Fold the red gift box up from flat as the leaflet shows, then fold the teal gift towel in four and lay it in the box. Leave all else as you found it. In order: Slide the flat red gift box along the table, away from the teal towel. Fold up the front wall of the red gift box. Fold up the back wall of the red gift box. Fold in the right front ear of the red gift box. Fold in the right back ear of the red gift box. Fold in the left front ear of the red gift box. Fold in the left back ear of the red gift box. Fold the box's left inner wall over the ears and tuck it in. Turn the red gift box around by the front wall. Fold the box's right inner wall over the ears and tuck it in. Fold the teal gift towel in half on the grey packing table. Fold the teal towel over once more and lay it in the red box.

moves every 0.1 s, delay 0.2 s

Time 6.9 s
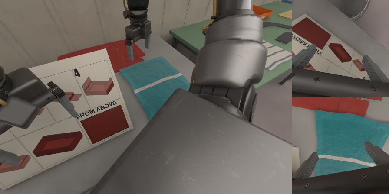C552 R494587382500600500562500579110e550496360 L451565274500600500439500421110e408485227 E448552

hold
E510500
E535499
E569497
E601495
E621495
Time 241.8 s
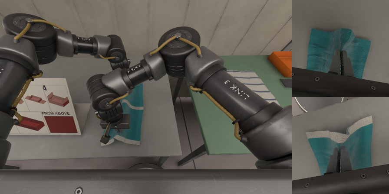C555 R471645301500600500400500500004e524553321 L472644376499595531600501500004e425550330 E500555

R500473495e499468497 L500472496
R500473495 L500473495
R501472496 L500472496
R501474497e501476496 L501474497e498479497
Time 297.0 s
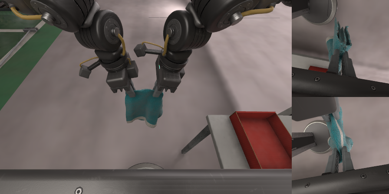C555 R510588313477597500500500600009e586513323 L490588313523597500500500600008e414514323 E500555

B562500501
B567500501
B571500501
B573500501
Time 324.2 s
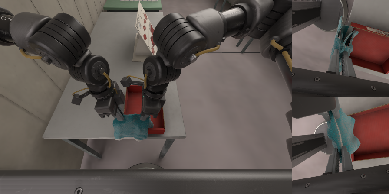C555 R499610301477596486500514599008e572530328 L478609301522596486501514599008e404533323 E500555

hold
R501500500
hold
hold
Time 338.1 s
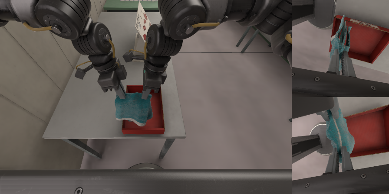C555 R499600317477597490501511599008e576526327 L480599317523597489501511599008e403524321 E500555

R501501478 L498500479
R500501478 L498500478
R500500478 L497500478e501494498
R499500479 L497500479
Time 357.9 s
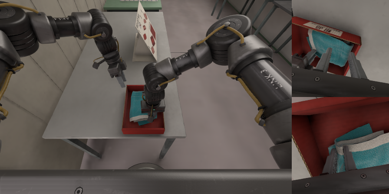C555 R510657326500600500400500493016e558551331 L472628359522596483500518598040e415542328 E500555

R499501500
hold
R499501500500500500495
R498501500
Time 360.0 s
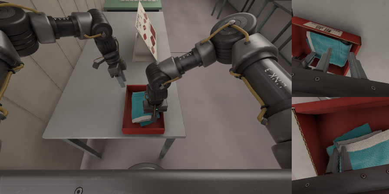C555 R513655325500600500401500486005e562549331 L472628359522596483500518598040e415542328 E500555

R507498499
hold
hold
hold
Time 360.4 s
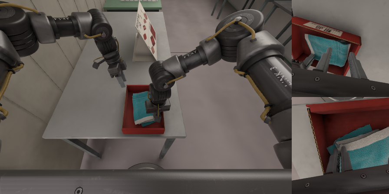C555 R515654324500600500401500485005e564548331 L472628359522596483500518598040e415542328 E500555

R500499500500499500510
R500499500500499500516
R500498500
R500498500
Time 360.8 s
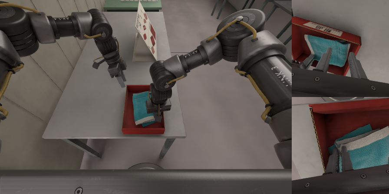C555 R516654325500600500401500484014e565548331 L472628359522596483500518598040e415542328 E500555

R500497500
R500495500
R500488500
R500480500500500500503
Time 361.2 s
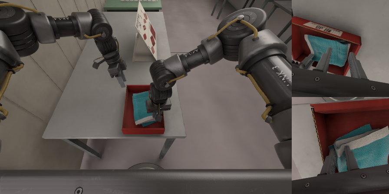C555 R516653325500600500401500484021e565547331 L472628359522596483500518598040e415542328 E500555

R500475500
R501474502500500500510
R505472505e508475497
R511470510500500500509e511471495
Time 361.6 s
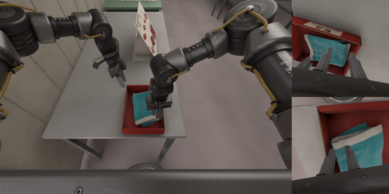C555 R516644325500600500401500484031e566540330 L472628359522596483500518598040e415542328 E500555

R515468513e516471494
R515470512
R510478508
hold
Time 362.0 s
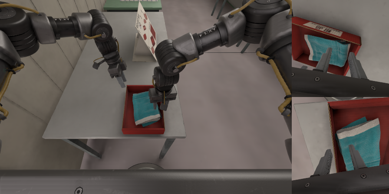C555 R520634329500600500401500484040e570532329 L472628359522596483500518598040e415542328 E500555

hold
hold
hold
hold
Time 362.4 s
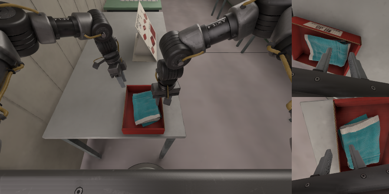C555 R521630330500600500401500484040e574528328 L472628359522596483500518598040e415542328 E500555

R512492499500502501514 L492493491502500501514
R523484498500504502527 L483486482504500502528
R531477496500505502500 L476480476505500502500e464482487
R531476495500505502528 L476479475505501502533
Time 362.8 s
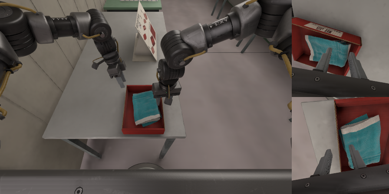C555 R525628329499600500401499486054e579527326 L470626356521597485500515599049e410540326 E500555

R532477495500505502500 L476479475505501503500
R531478496499505503515 L477480476505500503518
R531478497499505503500 L477480477505500503500
R531478497499504503514 L477480477505500502515
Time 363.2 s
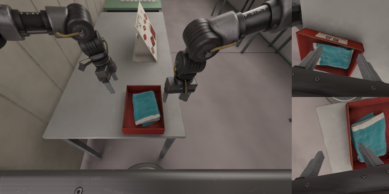C555 R536621328496600500400496492088e590522323 L462619348518598491500509600088e401536323 E500555

R531477496500504502500 L476480476505501503500
R529479495500504502500e534487477 L477481477504501503500
R519486497500503501500 L485488485503500502500
R509494499
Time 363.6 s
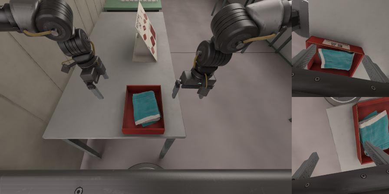C555 R547612327492600500400492498109e606518315 L453612339515599498500502600110e389530316 E500555

hold
hold
L500500500
hold
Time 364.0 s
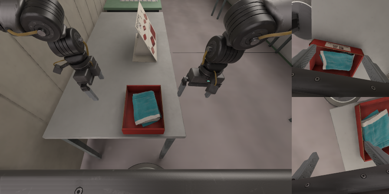C555 R551609326491600500400491500109e611515311 L450610336514599500500500600110e386528313 E500555

hold
hold
hold
hold
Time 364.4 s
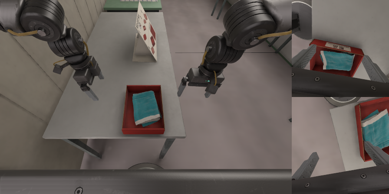C555 R551609326492600500400492500109e611515311 L450609336514599500500500600110e386528313 E500555

hold
hold
hold
hold
hold
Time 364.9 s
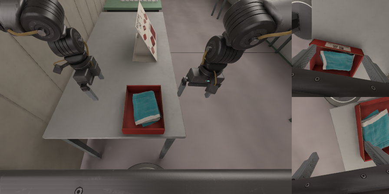C555 R551609326492600500400492500109e611515311 L450609336514599500500500600110e386528313 E500555

hold
hold
hold
hold
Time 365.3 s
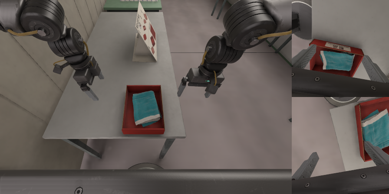C555 R551609326492600500400492500109e611515311 L450609336514599500500500600110e386528313 E500555

done
